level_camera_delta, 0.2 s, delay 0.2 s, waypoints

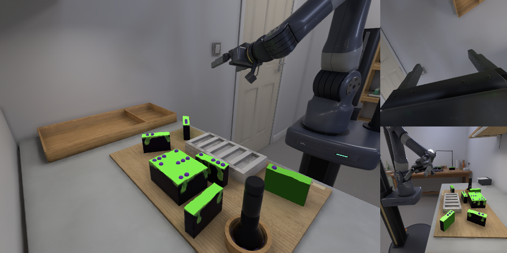R 139 84 757, -50 37 79, -87 -18 -46, 110. Base. Camera 354, -1 40 92, 100 2 0

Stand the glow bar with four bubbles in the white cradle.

R503499500500500500500 B512490500
